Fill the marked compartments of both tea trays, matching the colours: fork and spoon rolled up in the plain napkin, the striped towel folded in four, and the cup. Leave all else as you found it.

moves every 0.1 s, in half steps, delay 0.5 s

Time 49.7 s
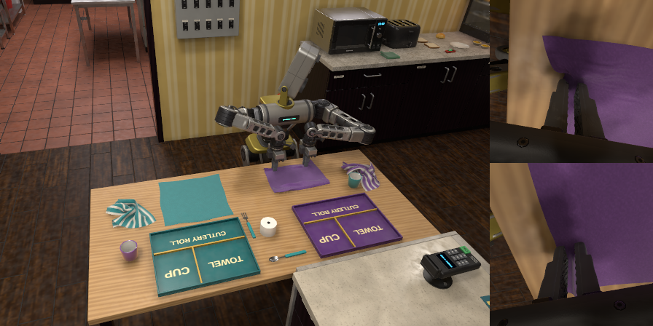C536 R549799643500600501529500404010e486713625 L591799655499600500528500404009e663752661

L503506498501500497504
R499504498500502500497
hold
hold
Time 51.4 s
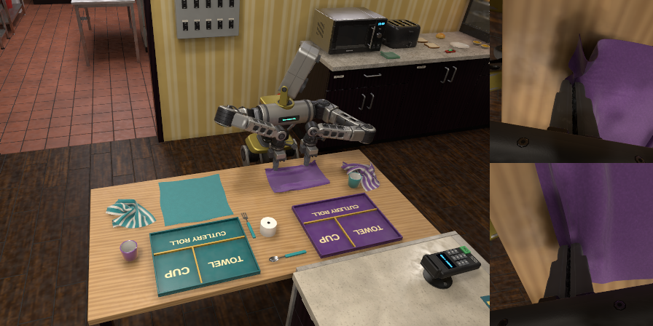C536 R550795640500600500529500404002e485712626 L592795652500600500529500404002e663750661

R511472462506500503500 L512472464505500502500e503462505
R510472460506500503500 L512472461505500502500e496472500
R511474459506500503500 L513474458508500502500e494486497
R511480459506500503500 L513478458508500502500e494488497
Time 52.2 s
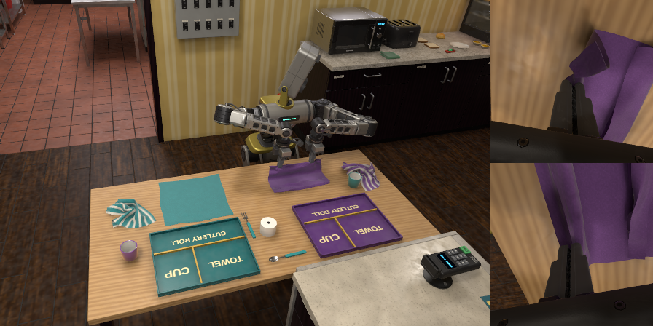C536 R554782627498600507528507404002e486711626 L596782639498600506529507404002e663740661

R513504454509500504500 L513506454508500502500
R511506455508500502500 L514508455508500502500e481498487
R511512457508500502500 L513512458508500502500e480486488
R511516462508500502500 L512514461508500502500e480492488
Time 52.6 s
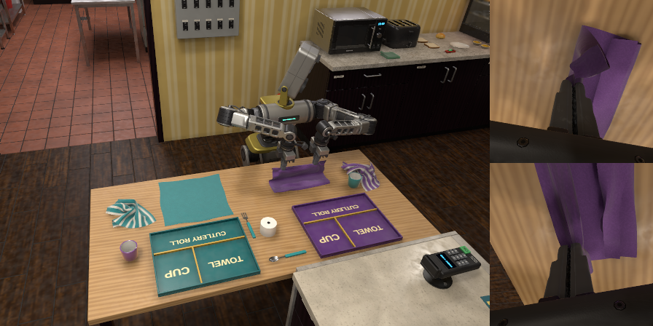C536 R558779616495599514528515405002e490713623 L599779628496599514529515405002e660737660

R510518465508500502500 L512518464507500501500
R510518465506500503500 L510520465507500501500
R510520465506500503500 L510520465507500501500
R509520467506500503500 L512522468508500502500
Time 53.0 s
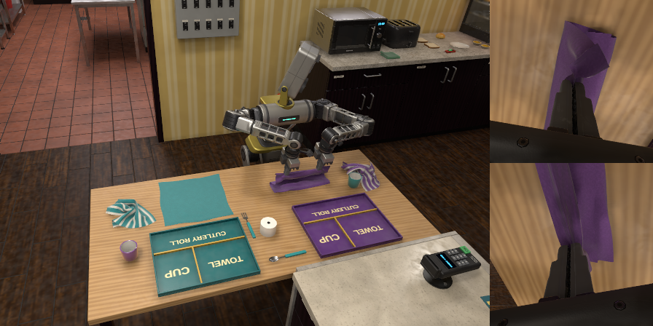C536 R560781606493598521528522407002e497717620 L602781619493597521528522407002e656737657

R507522471505500502500 L509522472505500502500
R506522474505498502500 L509522475504500500500
R505522476 L506522478504500500500
R505524481501500502500 L505524481
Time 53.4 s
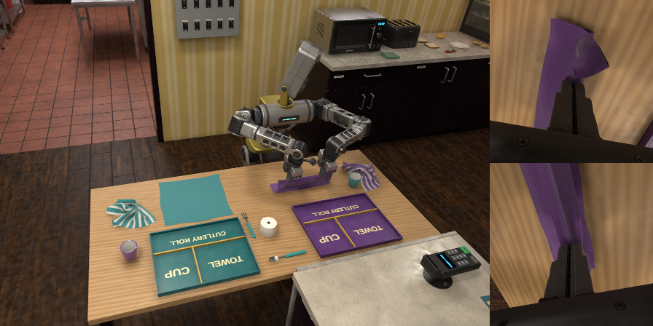C536 R563784600492596526527528408002e504722617 L604784612492596526528527408002e651739654

R505522484501500502500e520510498 L506522483503500501500
R504520486503500501500 L506520485
R502514487 L503516489
R502510492 L502510492
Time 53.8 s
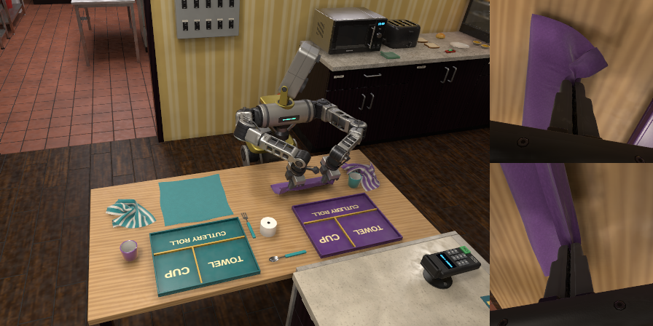C536 R564789594490595531528532410002e510727615 L606789605491595531527532409002e645742651

R500504496
hold
hold
R500500500
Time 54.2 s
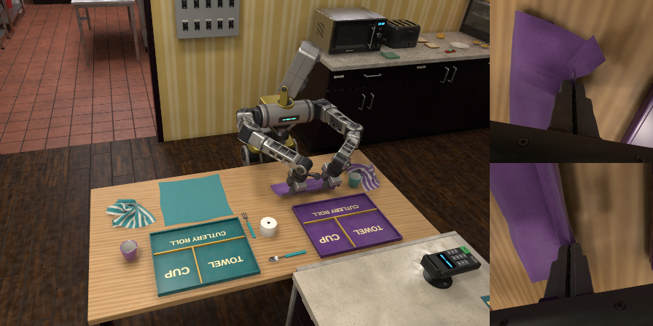C536 R565793590490594533527534410002e514729614 L607794602490594533527534410002e642744649

hold
R501500497501500502500 L501500497
R502502495503500501500 L502502495503500501500
R504504491 L501502490
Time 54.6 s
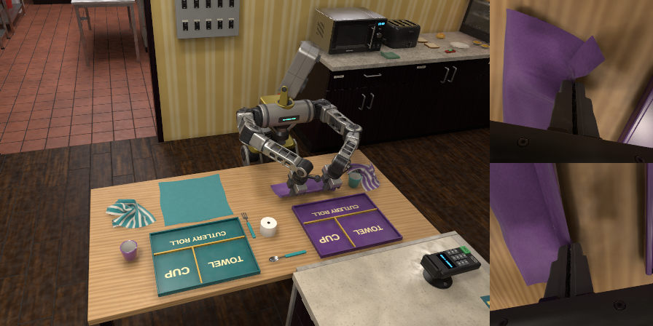C536 R566794589490594532527534410002e514730614 L607794601490594532527534410002e642745649

R507504487503500501500 L501504486503500501500
R507506484 L501506486
R506508485 L502510487
R504508491 L503508489
R503506494 L502506492
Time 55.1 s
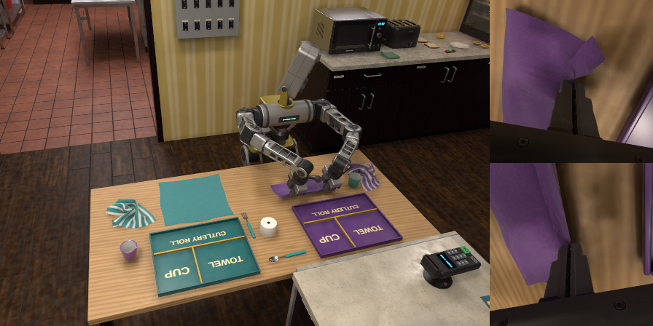C536 R566794588490594533527535410002e516731614 L607794600490594533527535410002e640745648

hold
hold
hold
R500500500502500499520 L500500500500500500520
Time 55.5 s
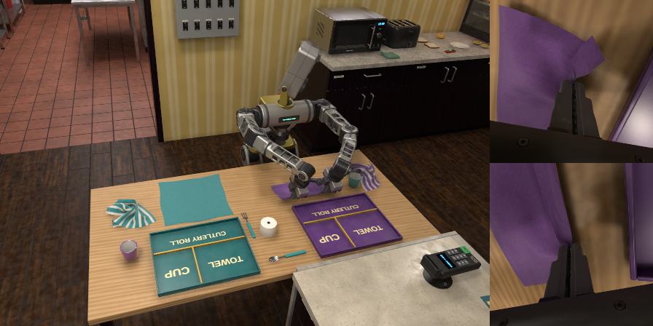C536 R567796585489593534527536411002e520733614 L608796597490593534527536411002e635746647

hold
hold
R500500500
hold
hold
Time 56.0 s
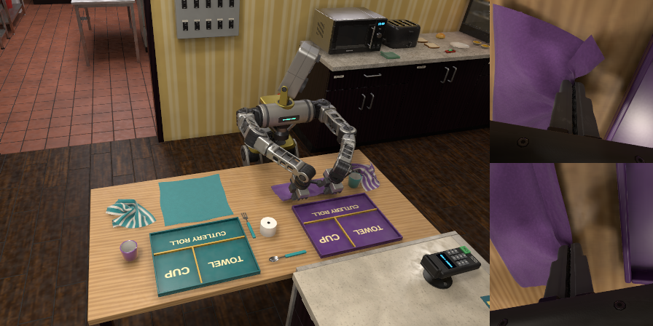C536 R568796585489593534527536411002e520734614 L608796597490593534527536411002e635746647

hold
R501496497498500501500 L499496498
R500492496497500499500 L500492496
R502486495495500498500 L501486493496500500500
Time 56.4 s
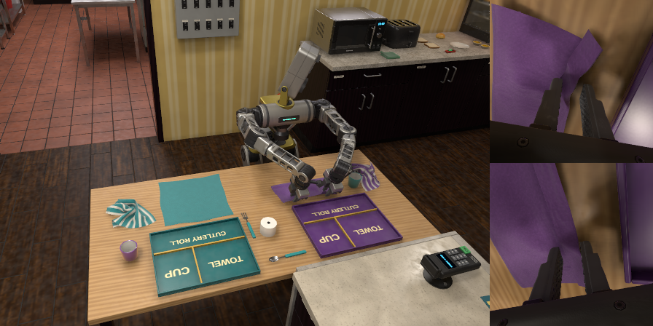C536 R568796585490593535527536411022e520734614 L608796597490593534527536411022e635746647

R502482492492500498504 L502482492492500498504
R503474496487500498500 L503476496489500497500
R500468500484502495508 L500470500485500494506
R497464506480502493500 L498464508480500493500e546466517
R495462512478500494500 L496462514478500494500
R495462516478500494500 L495462516476500495500
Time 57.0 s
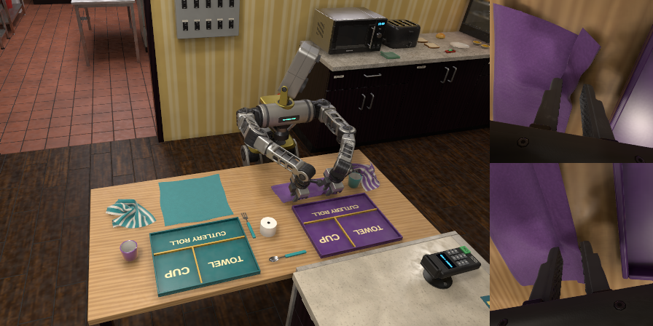C536 R568794584490594532527534410022e520732614 L608794596490594532527534410025e635744647

R497466515480500493508 L494466515479500496508
R497474511485500494500 L497474511486500496500
R497484506490500499500 L498484505492500498500
R499494503 L499494503
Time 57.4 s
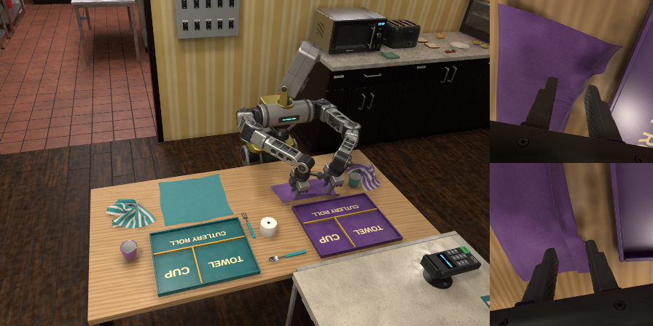C536 R567786585494598517528518406032e511724616 L608786597495598518528519406032e644738651

hold
L500500500500500500500
hold
R498500501 L500500500
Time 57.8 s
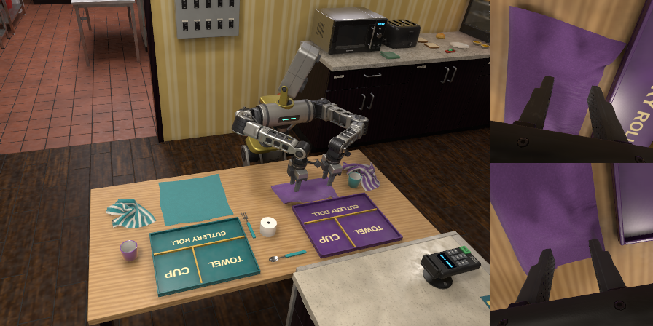C536 R567781587498600506528506404040e504718618 L607781599498600507529507404040e650734654

R493498499499498498500 L495502503
R484494500499494498500 L489506509499500498510
R469490499499490498500e473490508 L478510517497500499500
R457486501500488500500 L469514522497500499510
R450484501500486500500 L462516526497500499500
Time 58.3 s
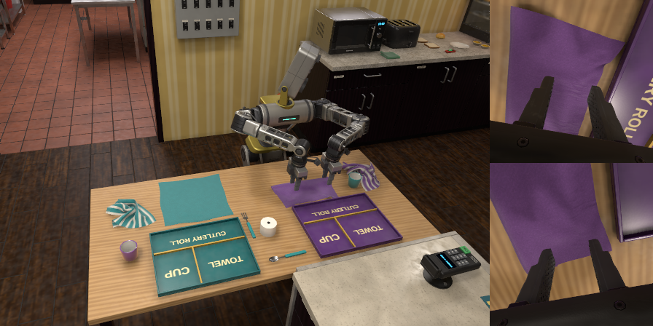C536 R567780587498600505528505404040e504718618 L607780599498600506529506404040e650734654

R447484500497484499504 L458516528497500499509
R444482499497484499500 L459516530496500500500e496500497
R444482499499486498500 L460518527496500500507e495496498
R444484499500486500500 L465520524497500499500
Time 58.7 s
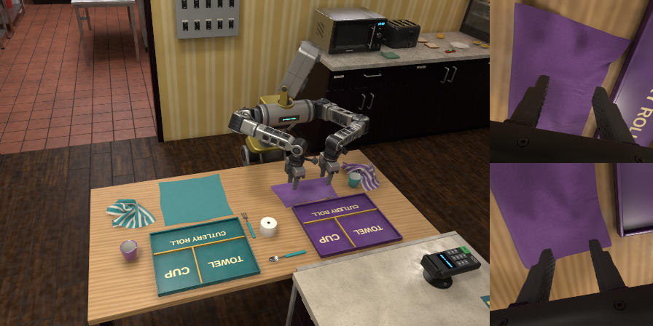C536 R561778587499600504534504406040e498716620 L602782603499600504529504404058e650735654

R445484501500484500500 L468522520499500498500
R447482500499484498500 L474526515
R445482501497484499500 L481532511
R447484500498484501500 L490532506
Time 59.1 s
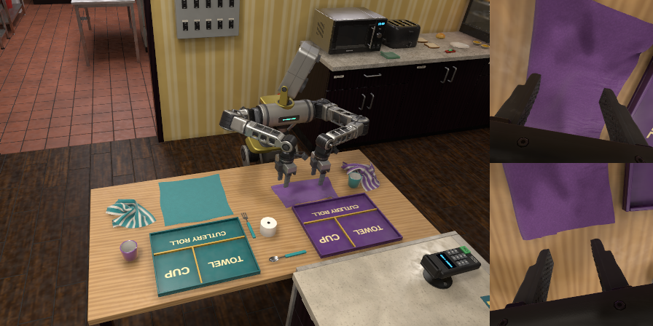C536 R549774587499600502545502411044e487716623 L593786609499600501529501404074e649735654

R447484500500484500500e462502522 L492530502498500501500
R449484499499486498500e464502522 L494526501
R453486501499488498506 L497522502
R464490502500490500500 L500514500
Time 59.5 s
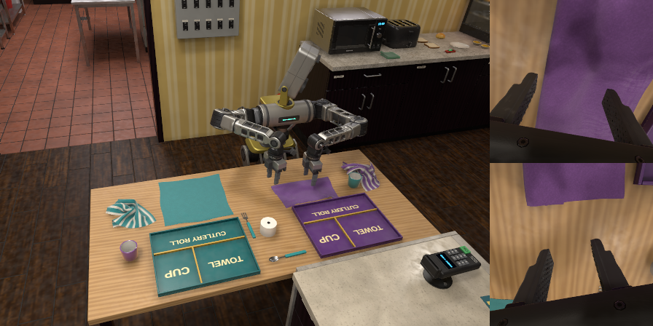C536 R537771587500600501556501417044e477717627 L588792612500600500529500404074e647737652

R478492498498494501500 L502508499
R490496499
hold
hold
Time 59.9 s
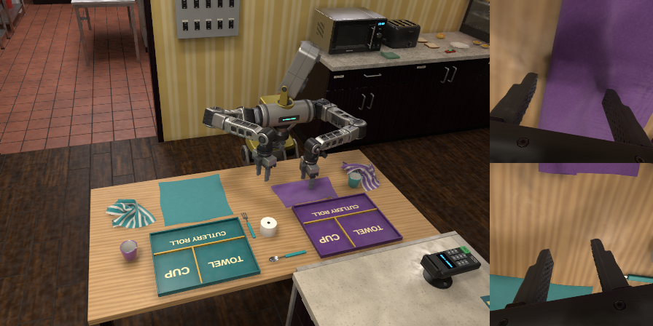C536 R526767587501600500564500423046e469719632 L586797612500600500529500404074e647740652

hold
hold
hold
L500500500500500500496
